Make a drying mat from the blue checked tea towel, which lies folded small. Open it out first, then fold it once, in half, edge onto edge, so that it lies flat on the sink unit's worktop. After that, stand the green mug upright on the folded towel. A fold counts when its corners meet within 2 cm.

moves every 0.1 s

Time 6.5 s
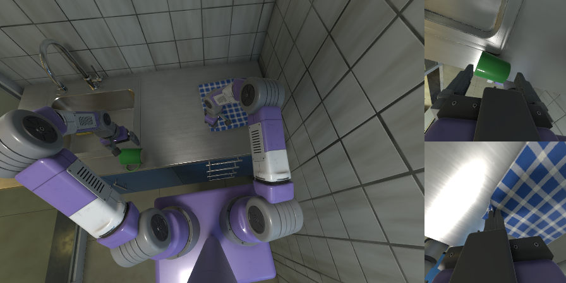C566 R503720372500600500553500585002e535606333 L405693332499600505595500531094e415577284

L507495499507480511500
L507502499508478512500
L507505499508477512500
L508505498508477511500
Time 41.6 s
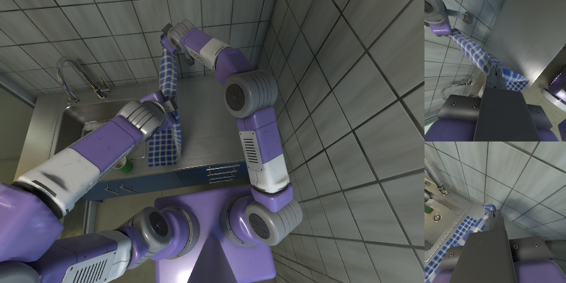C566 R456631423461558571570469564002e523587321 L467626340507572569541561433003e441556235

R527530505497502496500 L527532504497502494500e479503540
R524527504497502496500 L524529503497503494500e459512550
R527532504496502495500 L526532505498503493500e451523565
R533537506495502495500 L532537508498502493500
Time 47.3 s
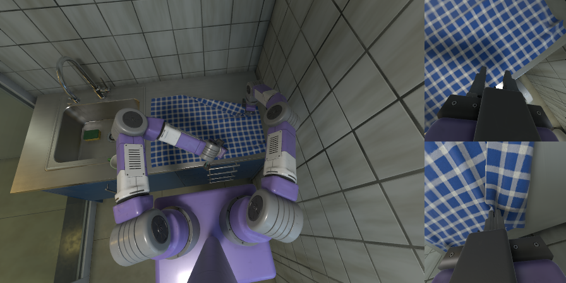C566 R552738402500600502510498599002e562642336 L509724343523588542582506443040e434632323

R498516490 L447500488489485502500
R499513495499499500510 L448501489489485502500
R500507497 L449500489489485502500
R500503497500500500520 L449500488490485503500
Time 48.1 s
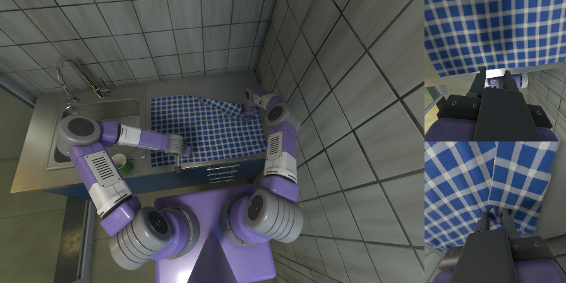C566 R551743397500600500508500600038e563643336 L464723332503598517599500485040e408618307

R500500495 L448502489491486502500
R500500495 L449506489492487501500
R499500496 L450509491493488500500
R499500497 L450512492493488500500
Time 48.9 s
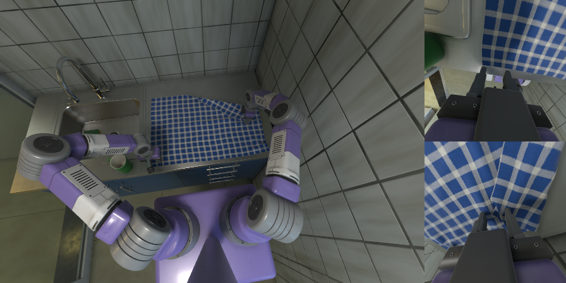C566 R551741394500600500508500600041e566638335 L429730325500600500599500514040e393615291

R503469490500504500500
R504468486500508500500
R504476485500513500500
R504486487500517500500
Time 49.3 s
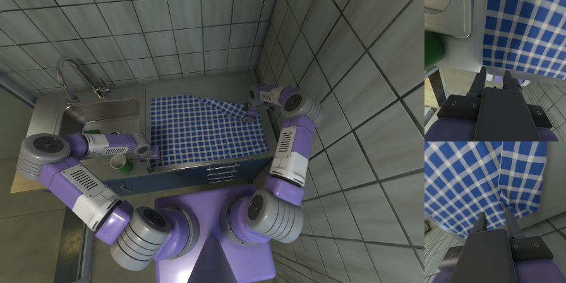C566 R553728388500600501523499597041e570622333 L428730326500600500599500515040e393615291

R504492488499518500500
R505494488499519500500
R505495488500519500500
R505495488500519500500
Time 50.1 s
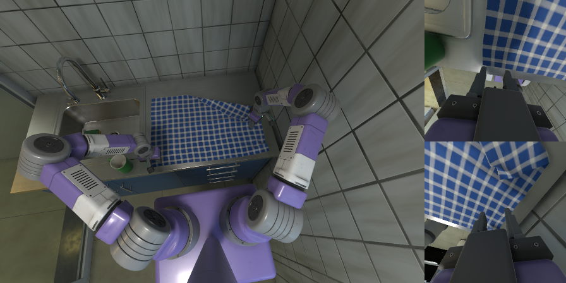C566 R558724376500600500573500569041e573610328 L428730326500600500599500515040e393615291

R509500479499519500500
R510502476500519500500
R512505472500519500500
R513507468500518500500
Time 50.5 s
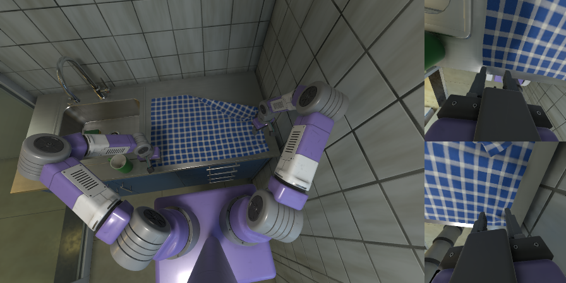C566 R563725365500600500590500545041e574604326 L428730326500600500599500515040e393615291

R515509465500518500500
R516511463500519500500
R515510466500517500500
R512508472500513500500
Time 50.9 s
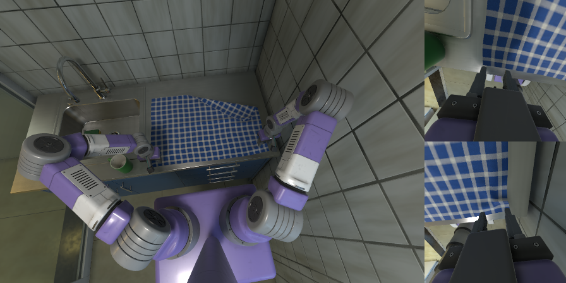C566 R569729350500600501598500520041e574600324 L428730326500600500599500515040e393615291

R507505483500508500500
hold
R500500500
hold
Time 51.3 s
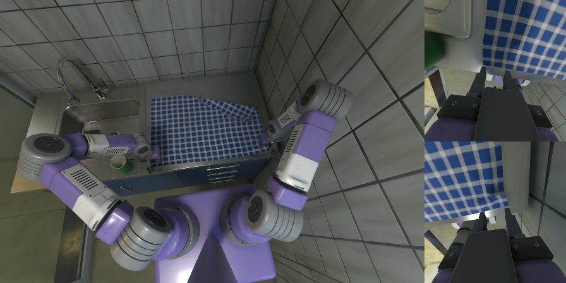C566 R571730347500600501599500515041e573600324 L428730326500600500599500515040e393615291

R500500500 L500501500
R501506499500498500500 L501507500
R502515498499496500500 L501515499
R503520498499496500500 L502519499
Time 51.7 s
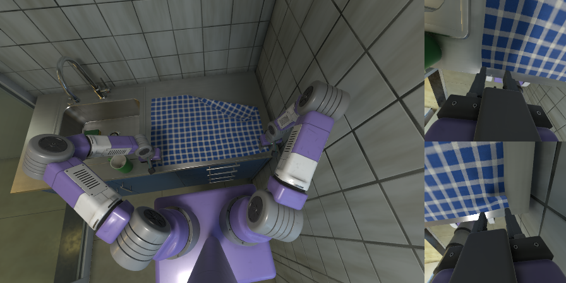C566 R571734346500600500598500518041e573603325 L429735325500600500599500515040e393618292

R503521498500496500500 L502520500500499500500
R502518498500497500500 L501518500
R501513499 L501513500
R501509500 L500509500
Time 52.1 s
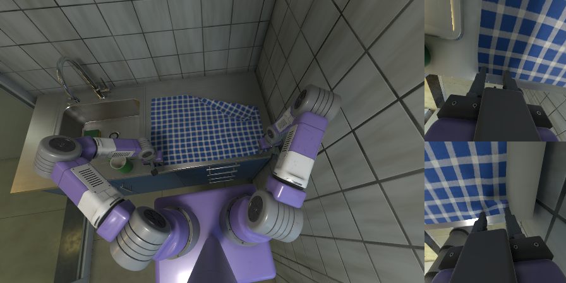C566 R572741346500600500598500522041e573609328 L429741325500600500599500516040e393624294

R500506501 L500506500
R500504500 L500504500
R500503500501499500493 L500503500500500500493
R499501500
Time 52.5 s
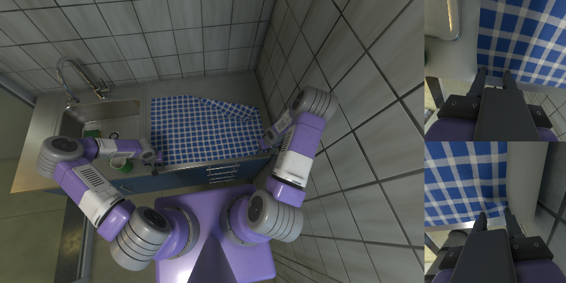C566 R572743346500600501597500522041e573611329 L429743325500600500599500516039e393626295

R498500500500500500500
R499500499500500500493 L501501501500500500493
R499500499500500500500 L502501501
R498500499500500500493 L503501501500500500493
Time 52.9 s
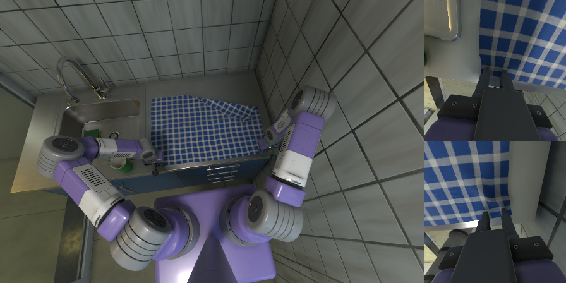C566 R571743346500600500597500522021e572611330 L430743326500600500599500516020e393626295

R496500500 L504501501
R495500500500500500493 L505501501500500500493
R495500499 L506501500
R496500499500500500495 L505501500500500500495
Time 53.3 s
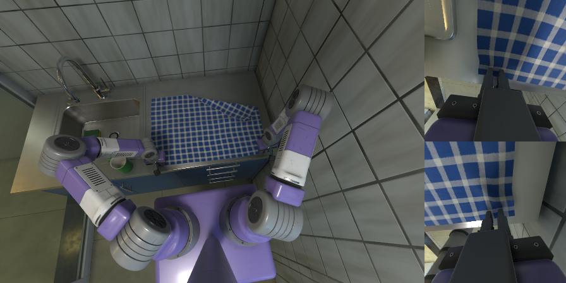C566 R569743345500600501597500522008e570611330 L432743326500600500599500516007e394627296

R496500499 L505501500
R496500499499500500497 L505501501500500499497
R495500499 L505501501
L504501500
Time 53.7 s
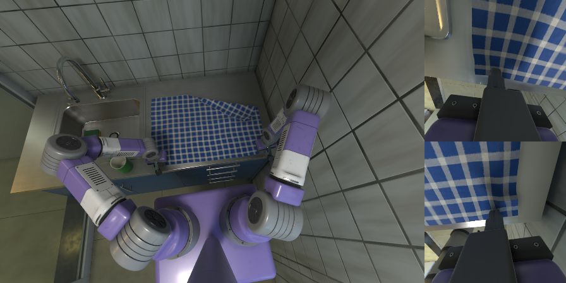C566 R567743345500600500597500522000e568611331 L433743326500600500599500516000e395627297

hold
hold
R500496500500500500540 L500496500500500500540
R500492500 L499492499e499497497
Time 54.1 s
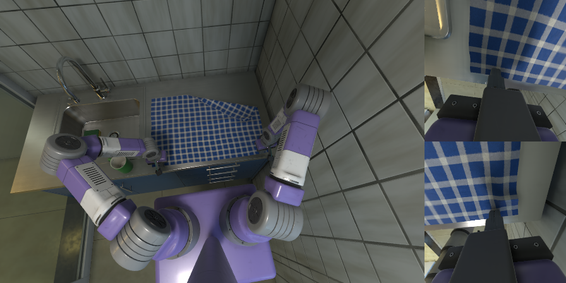C566 R568742345500600500597500522000e568610330 L434742326500600501599500516000e395626297

R504494501 L496494499
R509497502 L492497498
R511499503 L490498499
R510501503 L490500499
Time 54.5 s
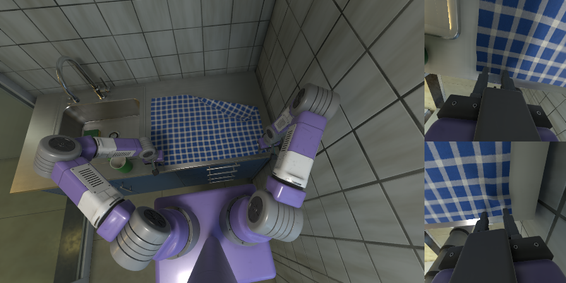C566 R571740346500600500597500522040e572608328 L430740325500600500599500516038e393624295

R506503501 L494502500
R501504500 L498504500
R499505500 L500506500
R500505501 L500506500
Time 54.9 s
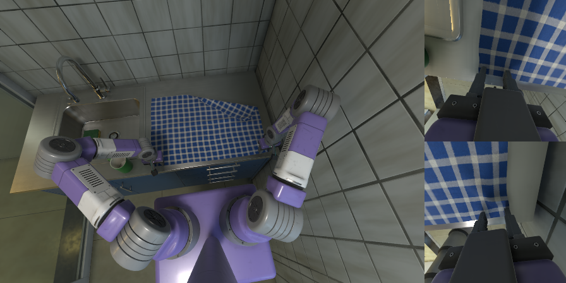C566 R572742346500600500597500522040e573610328 L429742325500600500599500516040e393625294

R500505500 L500505499
R500504500 L500503499
hold
L500502500
hold
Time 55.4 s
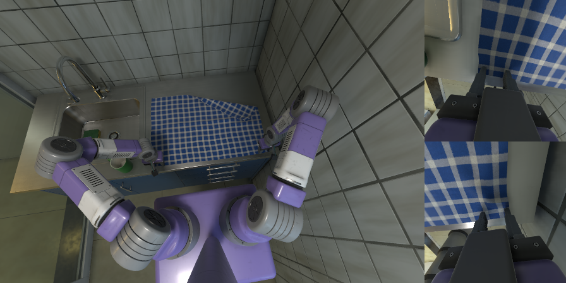C566 R572743346500600500597500522040e573611329 L429743326500600501599500516040e393626295

hold
R499503499500500500493 L500502500500500500493
L501502500
R498503499 L502502500
R497503499500500500504 L503502500499500500493
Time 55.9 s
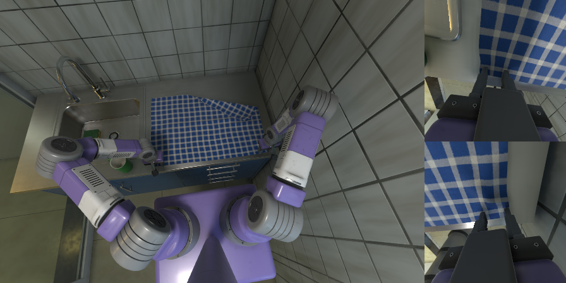C566 R572743346500600500597500522039e572611329 L429743326500600501599500516033e393626295

R496503499 L504502501
R495503498499500500493 L504502501500500500493
R495503498 L505502501
R495503498 L505502500500500500493
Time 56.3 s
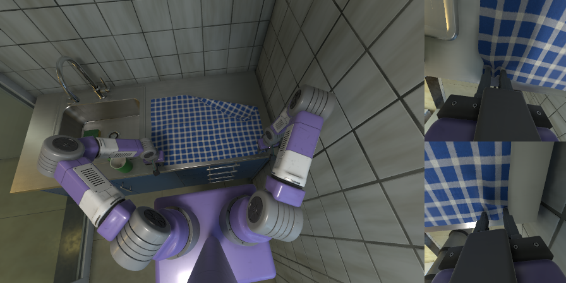C566 R570743346500600500597500522034e571611330 L431743326500600501599500516021e394626296

R494503498500500500504 L505502500
R494503499500500500504 L505502500499500500495
R495503499500500500493 L506502501
R496503498500500500493 L505502501500500499497
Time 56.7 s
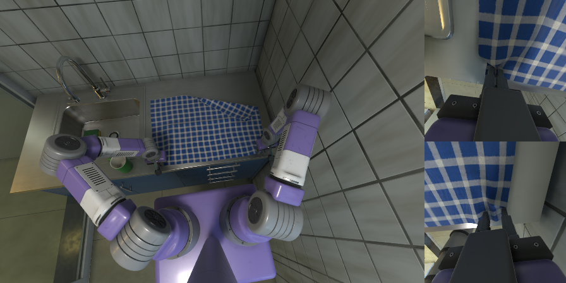C566 R568743346500600501597500522023e568610331 L433743326500600500599500516009e395627297

R497503498499500500493
R498503499499500500493 L502502500500500500497
hold
R500503499
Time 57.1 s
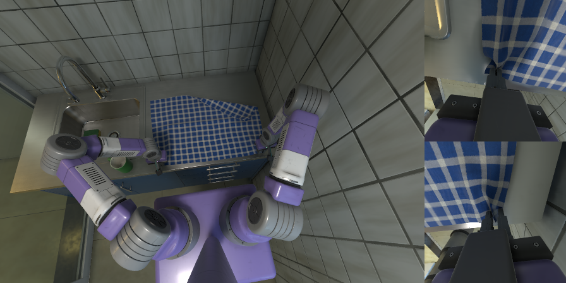C565 R568743345500600500598500522012e567610331 L434743326500600501599500516002e395627297

R500503499500500500495 L500502499499500500504
hold
R500503499499500500497
L501502499500500500500
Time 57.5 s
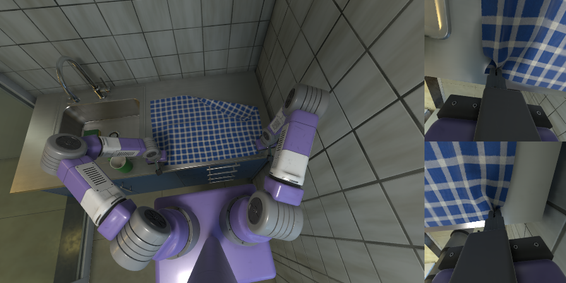C566 R568743345500600500598500522002e567610331 L434743326500600500599500516002e395627297

hold
hold
hold
R500489499500500500504 L500489499
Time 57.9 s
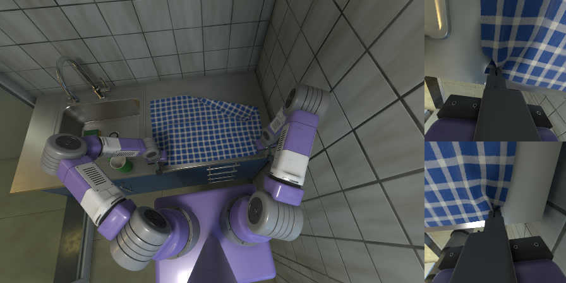C566 R568742345500600500598500522002e568610331 L434742326500600501599500516002e395627297

R500475499 L500475499
R500462498 L500461498e497468489
R499454495500501500500 L500454495500501500500
R499448493500502500500 L499450494
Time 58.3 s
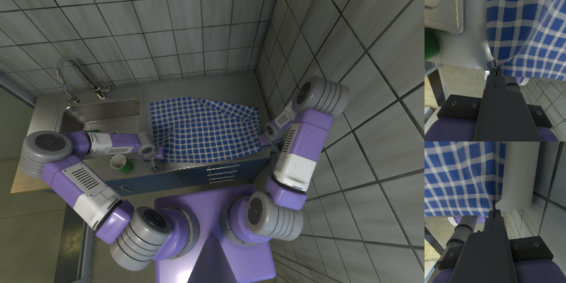C566 R567725344500600501598500521002e569597324 L434725325500600501599500515002e394614293

R499447492499503500500e513458463 L499448493
R499447493499503500500e513461460 L499447492
R500447492500503500500e508463459 L500447492
R500447491e504465457 L500447492500501500500
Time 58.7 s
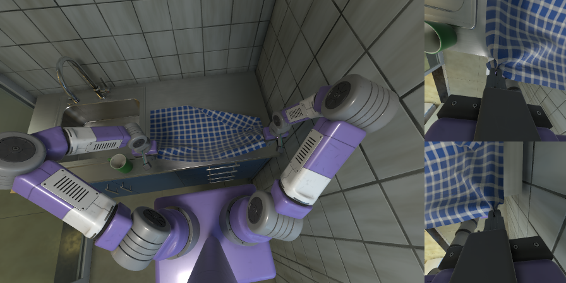C566 R567704341500600501599499517002e573578307 L433704322500600501599500515002e397593281

R500448491501501500500 L500448491501501500500
R500448491502502500500 L500448490
R500448490502502499500 L500447489502500501500e524460459
R501448489502501499500 L500447488503500501500
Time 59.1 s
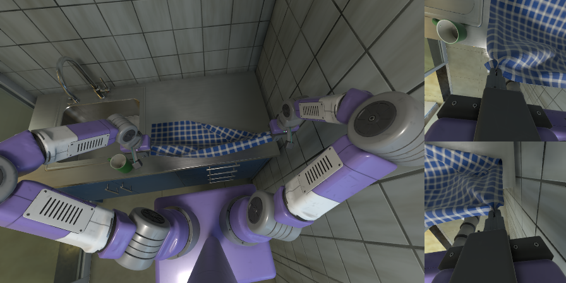C566 R567678336502600504599498515002e573565286 L433678317499600504599501514002e406574265

R501449488503500499500 L500449488503500501500
R501453488503500499500 L502454488503500501500
R502458489503500499500 L502459489502500501500e574467466
R503459490503500498500 L502458490503500501500e574478467
